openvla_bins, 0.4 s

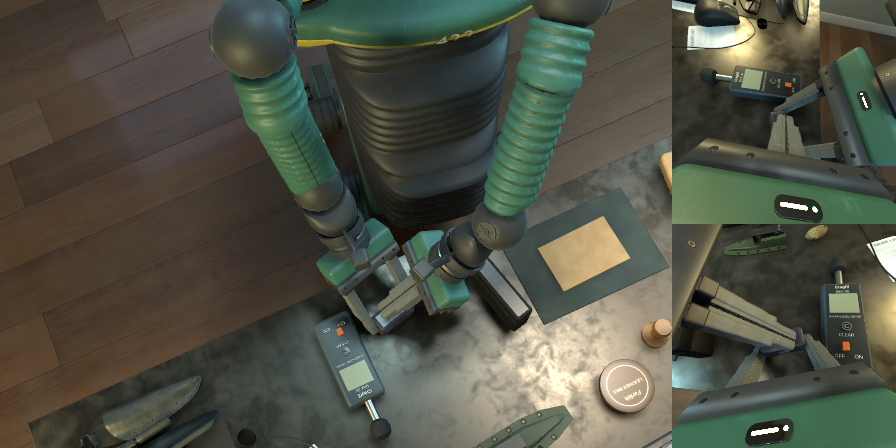R 81 131 1470, 41 71 57, -77 60 -19, 66. L 81 126 1437, -51 49 71, -33 -87 36, 1. Camera 2181, -5 -35 -93

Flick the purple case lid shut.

129 126 127 129 127 127 148 128 123 117 128 128 128 12
